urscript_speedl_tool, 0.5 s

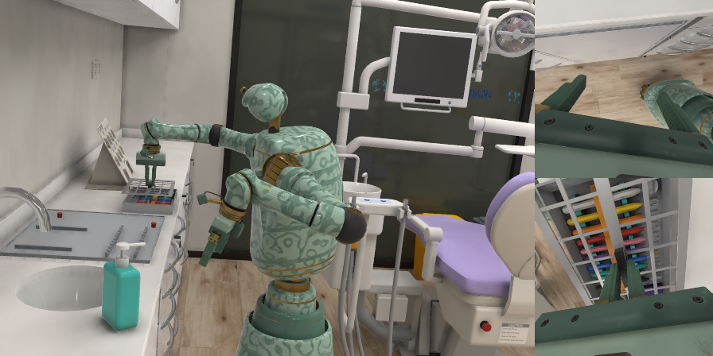R -418 510 2266, 1 100 0, -99 1 -11, 12. L -103 517 1497, -33 94 8, 25 0 97, 110. Base. Camera 600, 2 19 98, 100 -9 0

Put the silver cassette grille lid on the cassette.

speedl(in_tool([0.000, 0.000, -0.001, 0.00, 0.00, 0.00]), a=5) # right
rq_move(255) # right
speedl(in_tool([0.000, -0.001, 0.001, 0.00, 0.00, 0.00]), a=5) # left
rq_move(0) # left
set_base([-0.007, -0.009, -0.025])
